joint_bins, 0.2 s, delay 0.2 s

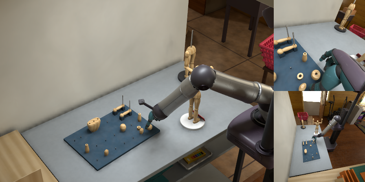R joints -62 64 -27 93 -45 25 156, 546 265 62, 32 20 -93, 55 -84 0, 51, tips 15 2 124, 16 92 126, 7 44 74, -10 41 66, -21 39 60. Torso joints 689. Base. Camera -703 1328 1517, 62 -49 -61, -62 -79 0

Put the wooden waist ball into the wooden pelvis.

128 128 128 129 128 128 128 135 128 128 128 128 128 128 128 128 128 128 128 128 128 128 128 128 128 128 128
